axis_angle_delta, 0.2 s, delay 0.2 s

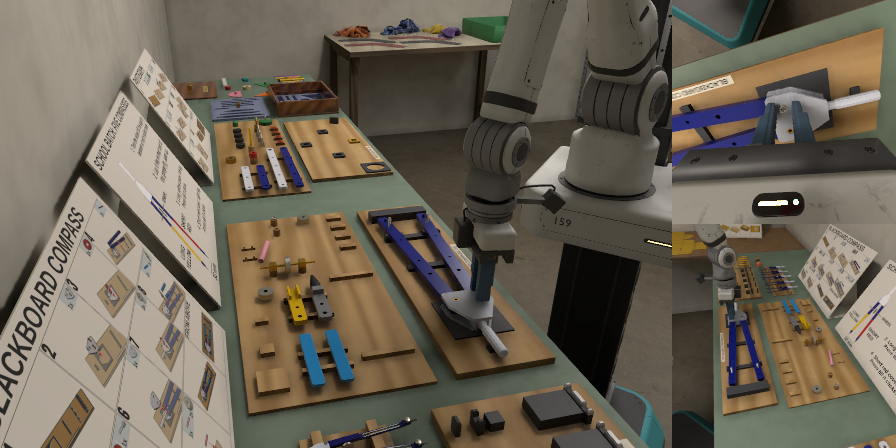R 427 -95 45, 0 0 -100, 81 59 0, 18. Base. Camera 1147 132 511, -74 -50 -44, -55 83 -1

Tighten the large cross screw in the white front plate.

position: 0.0 0.0 0.0; rotation: 0.00 0.00 1.00 53.8
base: 0.0 0.0 0.0
